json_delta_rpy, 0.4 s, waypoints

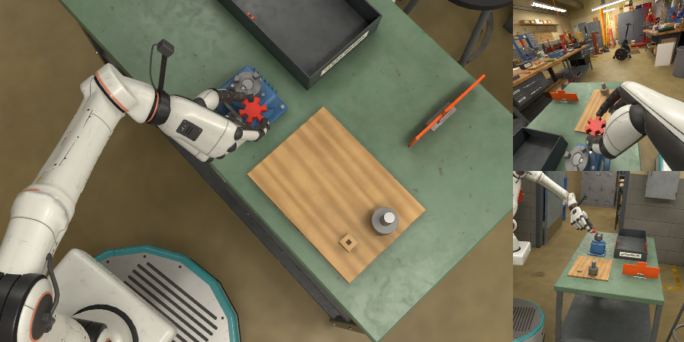R 622 30 189, 69 -15 -71, -20 -98 2, 31, tips 22 31 176, 21 102 178, 9 64 89, -14 60 80, -31 60 72. Camera 330 -216 1311, 18 14 -97, 61 -79 0

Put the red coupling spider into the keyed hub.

{"arm": {"position": {"x": -5.5, "y": 63.9, "z": -10.3}, "rotation": {"roll": 0.0, "pitch": 0.7, "yaw": 1.2}, "grip": 0.11, "thumb": {"thumb_x": 1.2, "thumb_y": 19.1, "thumb_z": -3.9}, "index": {"index_x": 2.3, "index_y": -18.9, "index_z": -3.7}, "middle": {"middle_x": 0.0, "middle_y": 0.0, "middle_z": -0.1}, "ring": {"ring_x": -0.3, "ring_y": 0.4, "ring_z": -0.1}, "little": {"little_x": 0.6, "little_y": 0.0, "little_z": -0.1}}}
